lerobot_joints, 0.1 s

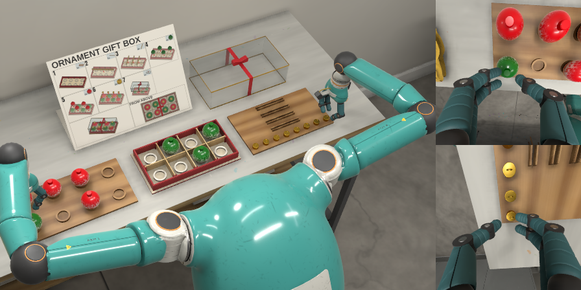R joints 129 124 -105 114 100 -83 16, 373 -501 50, 2 0 -100, 100 -1 2, 23, tips 0 -21 145, 12 20 146, -12 19 146. L joints 108 118 -76 105 -74 90 -77, 406 508 109, 0 3 -100, 0 -100 -3, 23, tips 0 20 146, 12 -20 147, -12 -19 147. Torso joints 361. Base. Camera -585 524 1543, 53 -33 -79, -47 -88 5
{"right_j1.pos": 129.2, "right_j2.pos": 123.9, "right_j3.pos": -104.9, "right_j4.pos": 114.1, "right_j5.pos": 99.8, "right_j6.pos": -83.0, "right_j7.pos": 15.5, "right_grip.pos": 18, "right_thumb_x.pos": 0.0, "right_thumb_y.pos": -20.5, "right_thumb_z.pos": 145.3, "right_index_x.pos": 11.5, "right_index_y.pos": 19.9, "right_index_z.pos": 146.1, "right_middle_x.pos": -11.5, "right_middle_y.pos": 19.1, "right_middle_z.pos": 146.5, "left_j1.pos": 107.6, "left_j2.pos": 117.6, "left_j3.pos": -76.3, "left_j4.pos": 104.8, "left_j5.pos": -73.9, "left_j6.pos": 90.3, "left_j7.pos": -76.7, "left_grip.pos": 18, "left_thumb_x.pos": 0.0, "left_thumb_y.pos": 20.5, "left_thumb_z.pos": 145.7, "left_index_x.pos": 11.5, "left_index_y.pos": -19.7, "left_index_z.pos": 146.9, "left_middle_x.pos": -11.5, "left_middle_y.pos": -18.9, "left_middle_z.pos": 146.6, "t1.pos": 360.9, "forward.pos": 0.0, "left.pos": 0.0, "turn_left.pos": 0.0}

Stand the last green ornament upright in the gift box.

{"right_j1.pos": 129.2, "right_j2.pos": 123.9, "right_j3.pos": -104.9, "right_j4.pos": 114.1, "right_j5.pos": 99.8, "right_j6.pos": -83.0, "right_j7.pos": 15.5, "right_grip.pos": 18, "right_thumb_x.pos": 0.0, "right_thumb_y.pos": -20.6, "right_thumb_z.pos": 145.2, "right_index_x.pos": 11.5, "right_index_y.pos": 19.6, "right_index_z.pos": 146.0, "right_middle_x.pos": -11.5, "right_middle_y.pos": 20.0, "right_middle_z.pos": 146.5, "left_j1.pos": 106.8, "left_j2.pos": 117.9, "left_j3.pos": -77.0, "left_j4.pos": 105.8, "left_j5.pos": -74.3, "left_j6.pos": 88.7, "left_j7.pos": -76.4, "left_grip.pos": 18, "left_thumb_x.pos": 0.0, "left_thumb_y.pos": 20.7, "left_thumb_z.pos": 145.6, "left_index_x.pos": 11.5, "left_index_y.pos": -20.4, "left_index_z.pos": 146.9, "left_middle_x.pos": -11.5, "left_middle_y.pos": -19.1, "left_middle_z.pos": 146.6, "t1.pos": 360.9, "forward.pos": -0.1, "left.pos": 0.1, "turn_left.pos": 0.0}
